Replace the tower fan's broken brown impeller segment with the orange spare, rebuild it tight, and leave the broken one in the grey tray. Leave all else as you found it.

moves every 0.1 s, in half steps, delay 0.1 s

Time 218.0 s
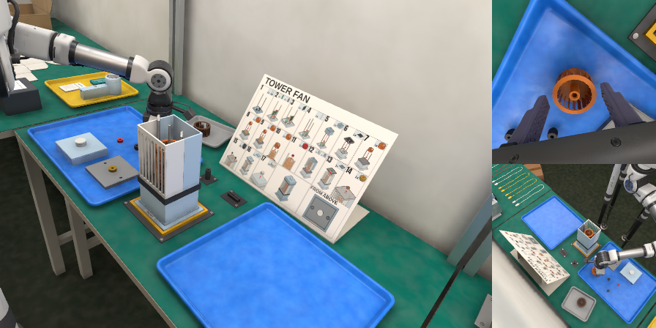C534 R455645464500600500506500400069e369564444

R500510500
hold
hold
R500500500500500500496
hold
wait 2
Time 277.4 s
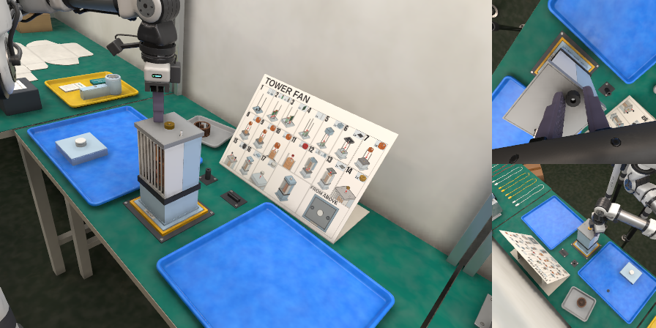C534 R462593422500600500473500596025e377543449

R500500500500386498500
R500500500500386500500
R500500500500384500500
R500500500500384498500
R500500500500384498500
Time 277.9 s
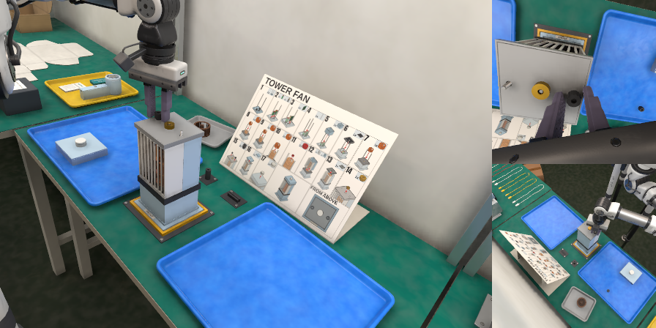C534 R462593422499600500403499526025e376536448

R500500500500386498500
R500500500500386498500e499478494
R500500500500384498500
R500500500498384498500
R500498500498386498500
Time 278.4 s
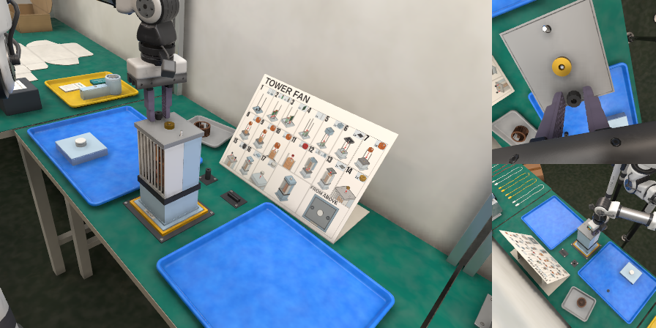C534 R462593422500600500429500430025e375528446

R500498500500386500500e501470492
R500500500500384500500
R500502500500384500500
R500500500500386498500e501478492
R500500500500386498500e497516505
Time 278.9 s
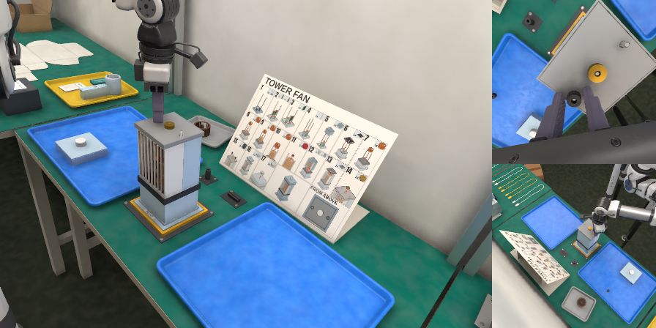C534 R462593422500600500525500403025e376520444

R500500500500384498500e499516504
R500500500500384500500
R500498500500386500500e502498500
R500500500500386498500e500504500
R500502500500392498475
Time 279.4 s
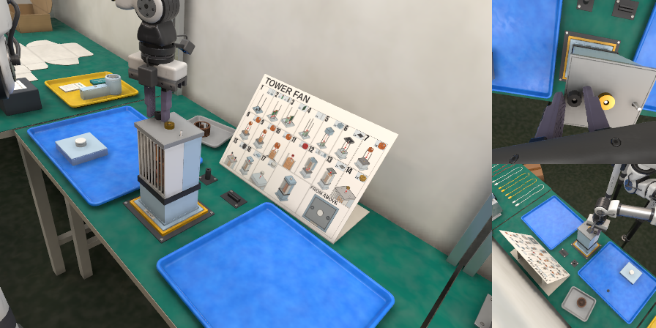C534 R462592422500600500596500472025e376520444

R500500500500432500500
hold
R500500500500500500500
R500500500500506500500
R500500500500508500500
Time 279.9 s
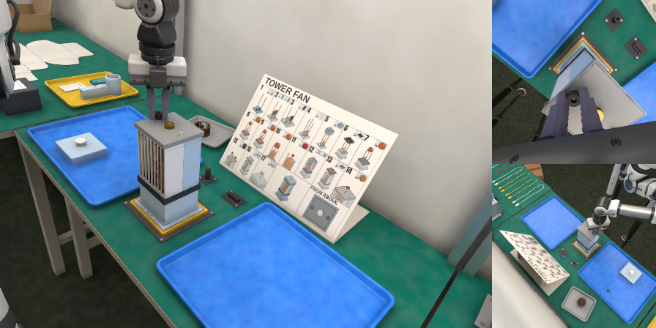C534 R462593422500600500598500522016e376517443

R500500500500516500500
R500500500500548500500e497524508
R500500500500584500500
R500500500500602502500
R500500500500606502500
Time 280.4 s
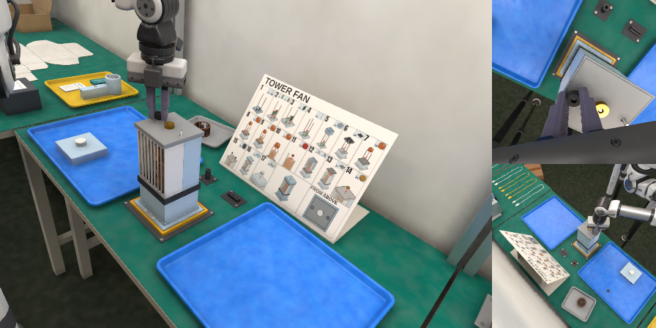C534 R462593422500600500599500487016e375522444

R500500500500606502500
R500500500500606502500
R500500500500606502500e501534510
R500500500500606502500
R500500500502606502500
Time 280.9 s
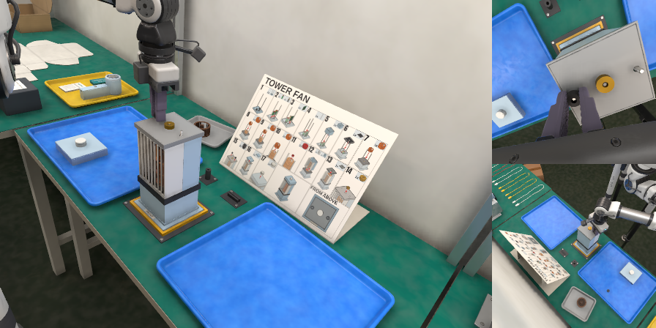C534 R462593422500600500547499412016e375530446

R500500500502606502500
R500500500502606502500
R500500500502606502500
R500500500502606502500e505532507
R500500500502606502500
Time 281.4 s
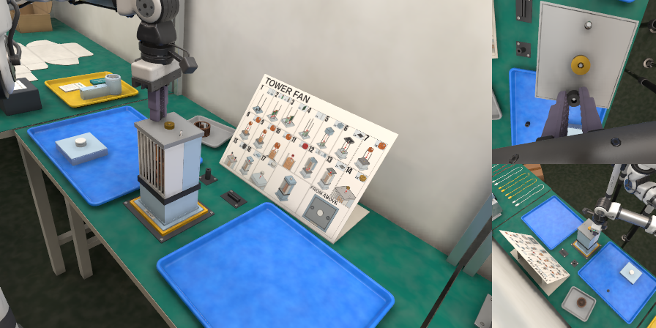C534 R462593422500600499454499411016e376538448

R500500500502606500500
R500500500502608500500
R500500500502608500500
R500500500502606500500
R500500500502606500500
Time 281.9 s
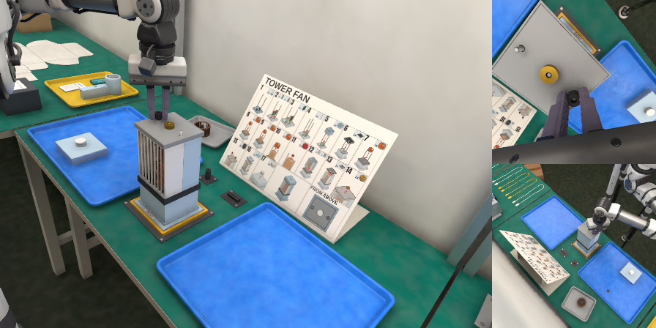C534 R462593422500600499401500487016e377545449

R500500500502606500500e498488498
R500500500502606500500
R500500500502606500500
R500500500502606500500
R500500500502606500500
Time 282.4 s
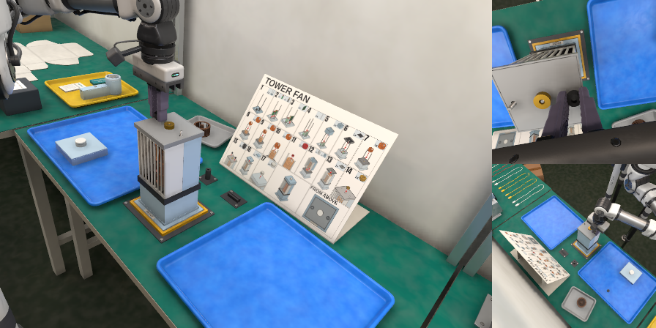C534 R462593422500600499432501573016e377546449

R500500500502600502500
R500500500502588502500
R500500500500556500500
hold
hold
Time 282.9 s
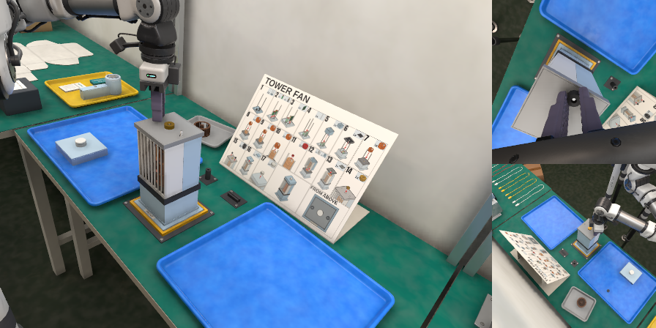C534 R463593422500600500503500600016e378550450

hold
R500500500500502502510
hold
hold
hold
hold
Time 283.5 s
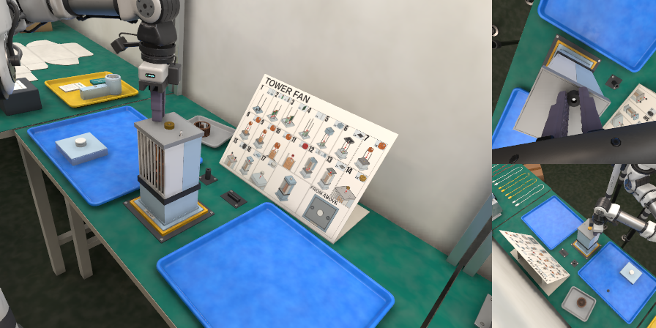C534 R463593422500600500504500600015e378550450

hold
R500500500500478500500
R498500500500438498500
R498500502500408498500
R500500500500398500500
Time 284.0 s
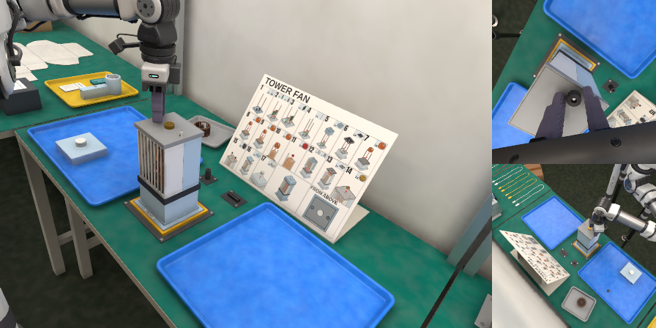C534 R462593422500600500485500599025e378549450

R502500500500398500500
R500500500500398500500
R498500500500396498500
R500500500500396498500
R500500500500398500500
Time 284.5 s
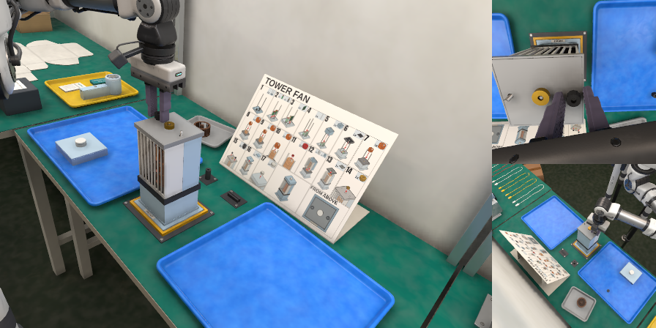C534 R462593422500600500412500547025e376543449

R500500500500398500500
R500500500500396498500
R500500500500396498500
R500500500500396498500
R500500500500398498500
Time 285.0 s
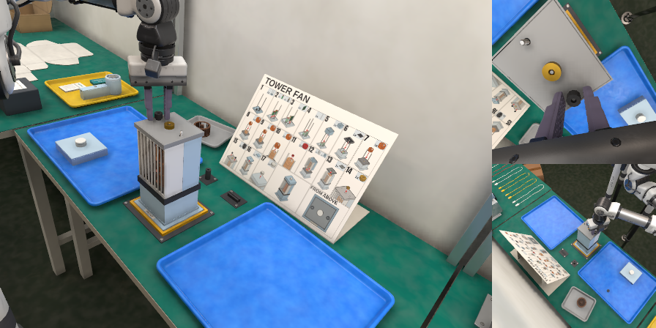C534 R462593422500600500410500457025e376536448

R500500500498420498500
R500500500498458500500
R500500500500488500500
hold
R500500500500502500475
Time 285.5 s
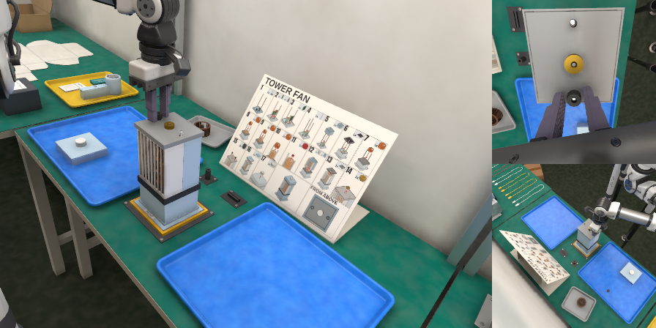C534 R462593422500600500446500416025e375531447

hold
R500500500500500500500
hold
hold
hold
R500500500500514500500
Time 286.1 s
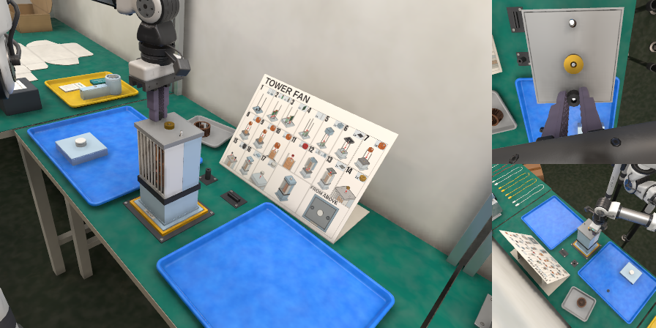C534 R462593422500600500446500416015e375531447

R500500500500540500500
R500500500500548500500
hold
R500500500502510500500
hold
